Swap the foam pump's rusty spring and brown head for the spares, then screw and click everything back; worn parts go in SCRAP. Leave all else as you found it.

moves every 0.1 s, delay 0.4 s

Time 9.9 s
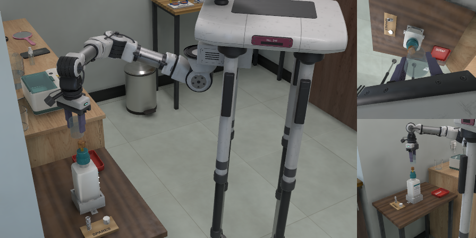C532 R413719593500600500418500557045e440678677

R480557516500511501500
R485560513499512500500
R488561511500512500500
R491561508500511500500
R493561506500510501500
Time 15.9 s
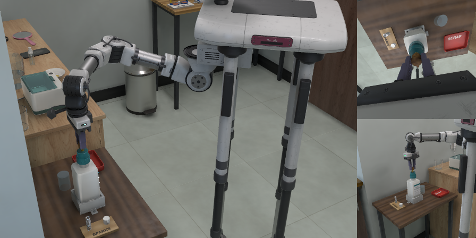C532 R419734587500600500455500589023e439682675

R500496500499545501500e500499500
R500498500500539500500
R500499500500531500500
R500501500500517500500
R500501500500506500500
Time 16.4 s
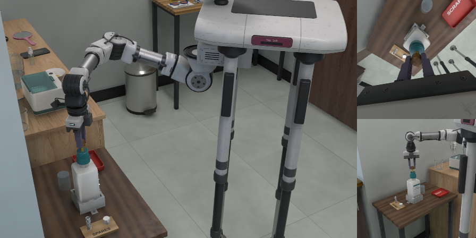C532 R419732587500600500532500595023e440679675

R500500500
hold
hold
R500496500
R500492501e499503501
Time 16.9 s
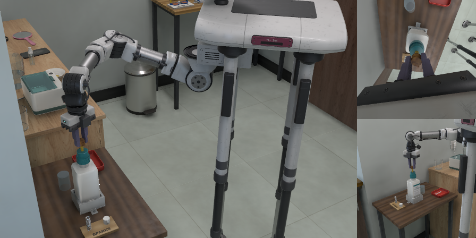C532 R419732587500600500564500577023e440677675

R498491509500497500500e497508508
R496495521500494500500e497509519
R493506536500488500500
R491519547500483500500
R490530553500478499500
R491536553501475499500
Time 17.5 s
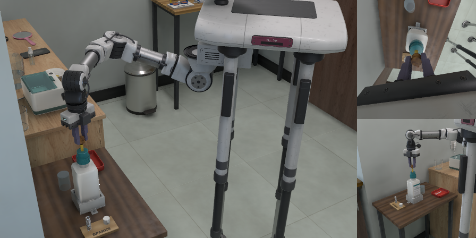C532 R419729590500600500561500579023e440680678

R491539552501473500500e508518546
R491541550500472500500e510518543
R491543548500472499500
R491546546500472499500
R492549543500472500500
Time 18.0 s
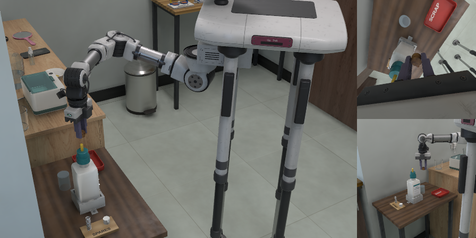C532 R414744617500600500525500597023e442689703

R493551540500473500500
R494553535500476500500
R495554529500479500500
R497547519500483500500
R498536510500489501500
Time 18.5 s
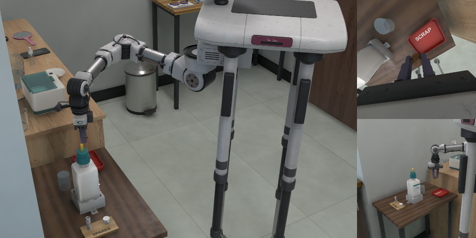C532 R410769641500600500475500597023e448702722

R499520503500495501500
R500507501
hold
hold
hold
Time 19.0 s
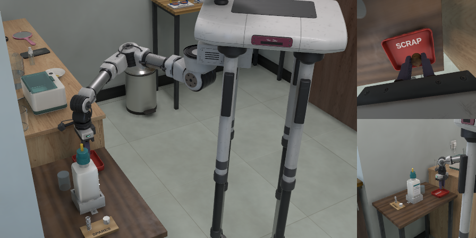C532 R408789650500600500452500588023e451713727

R497504499
R496509499
R497515499
R499517500
R500515500
R500510500500499500517
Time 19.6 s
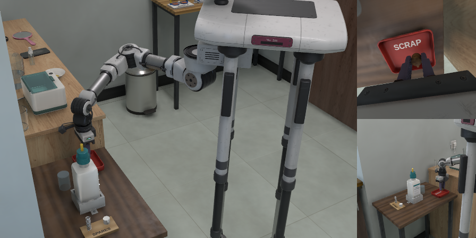C532 R407792649500600500452500587023e451714726

hold
R500501500
hold
hold
hold
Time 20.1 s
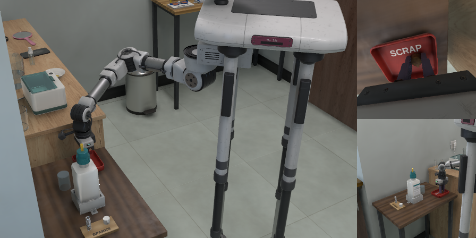C532 R407798649500600500451500587023e450717725

hold
hold
hold
hold
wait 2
R500486499
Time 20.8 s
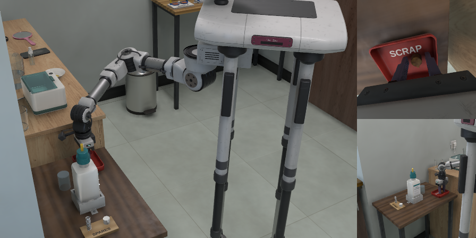C532 R407798649500600500451500587040e450717725

R500472498501504500526
R500460494501522500500
R502457488500542500500
R504459483500552500500
R504464480500554500500
R504469480500554500500
R504471480500554500500e493487486
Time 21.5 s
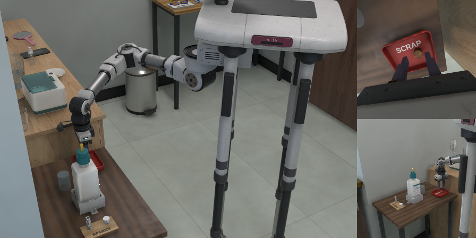C532 R407781646500600500488500599060e449709725

R504473480500554500500e494487487
R504474479500555500500e494486486
R504476480500555501500
R504477479500554501500
R504477480500554500500
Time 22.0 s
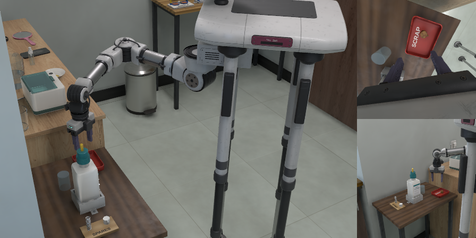C532 R410765635500600500575500566066e446701718

R504478480500555500500
R504478479500555500500
R504478479500554500500
R504479479500554501500
R504479478500554501500
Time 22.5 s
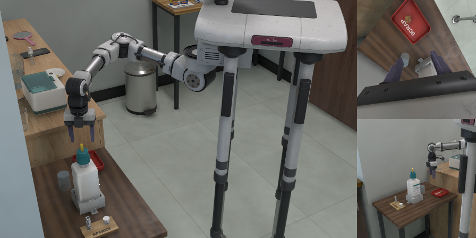C532 R412754626500600500599500484066e443692710

R504479477500554500500
R504479476500555500500e497492479
R505480476500555501500e496497479
R506480475500554501500e495500478
R506479473500554500500e497493475
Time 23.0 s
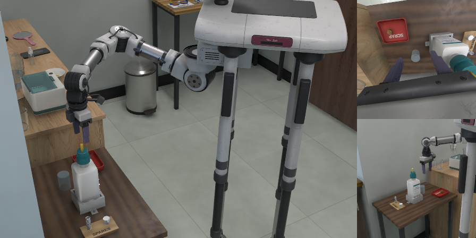C532 R414743614500600500542500409066e443681699

R506480470500554500500e496497472
R506481467500554500500e498495469
R507485465500553501500e501491467
R506496470500546501500
R505511477500536500500
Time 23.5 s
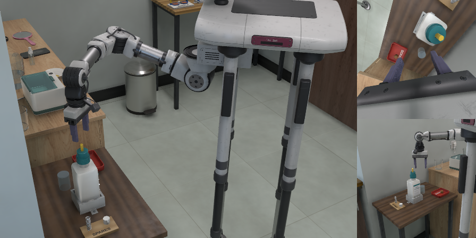C532 R417732601500600500448500414066e441679687

R502529488500520500500
R501541496
R501542501500501500500
R501534501
R500522500
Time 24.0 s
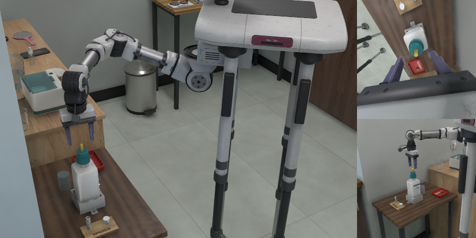C532 R419736587500600501405500470066e441677674

R500512500
R500505500
hold
hold
hold
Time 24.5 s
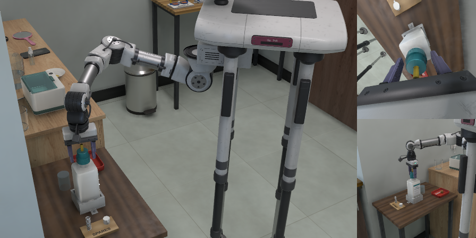C532 R419749587500600501405500470066e438684674

R501500500499500500472
hold
R501500500500498500500
R501499500500495500500
R501500500500494500500
R500499500500491500500
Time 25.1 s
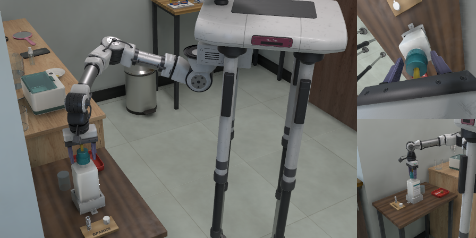C532 R420750587500600500405500470059e438684675

R500499500500474500500
R500499500500455500490
R501499500500444500500
R501499500500442500500
R501499500500442500500
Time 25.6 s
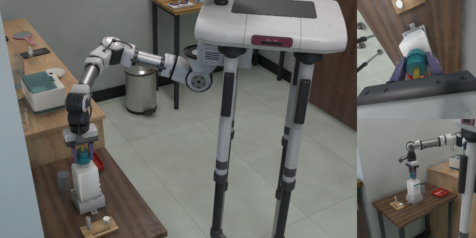C532 R420750587500600500412500452046e438685675

R501499500500442499500
R501499500500442499500
R501499500500442499500
R501499500500443499500
R501499500500443499500
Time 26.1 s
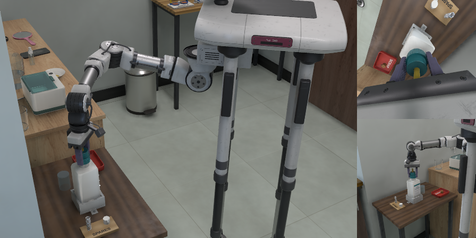C532 R420749587500600500506500400046e437689676

R500499500501442499500
R500499500501442499500e498511499
R500499500501442499500
R500499500501443499500
R501499500501443499500
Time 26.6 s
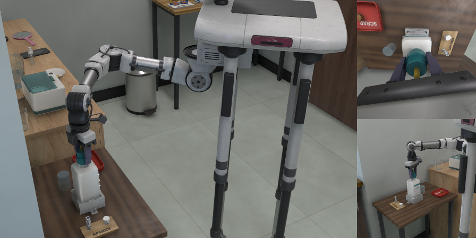C532 R420749588500600500583500445046e436693676

R500499499501442499500
R500500499501442499500
R500500500500443499500
R501500500500443499500
R501500499501442499500
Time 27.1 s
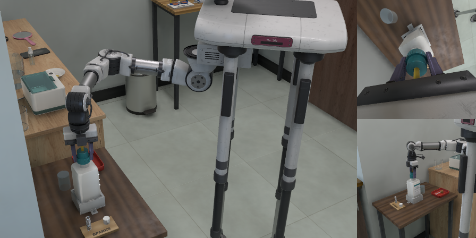C532 R419749588500600500590500543046e435697676

R501499499501442500500
R501500499501444500500
R500500500500452499500
R500500500500463500510
R501500500500480500500
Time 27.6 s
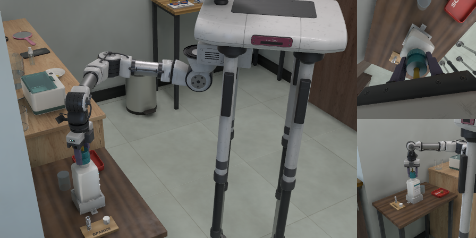C532 R419749587500600500509500600046e435700676

R501500500500499500500
R500500500500526500500e500501500
R500500500500548500500
R500500501500559500500
R500500501500561500500
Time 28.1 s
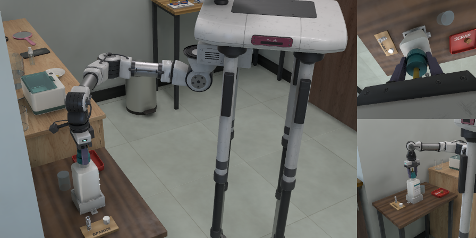C532 R419749587500600500459500591048e435701676

R500500501500561501500
R500500501500561501500
R500500500500560500500
R500500500500560500500
R500500500500561500500e500498499
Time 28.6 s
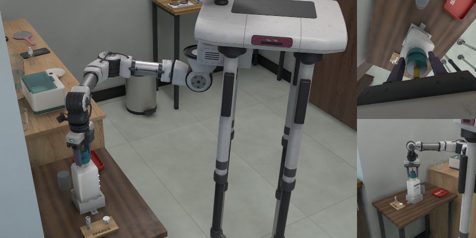C532 R419749587500600500553500585056e435699676

R501499500500561500500
R501500500500561500500
R500500500500560501500
R500500500500560501500
R500500500500561501500
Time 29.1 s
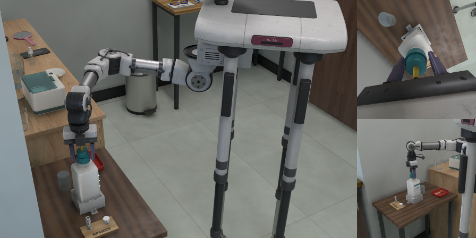C532 R420749588500600500598500482056e435696676

R501500500500561500500
R501500500500561500500
R500500500500560500500
R500500499500560501500
R500500499500561501500
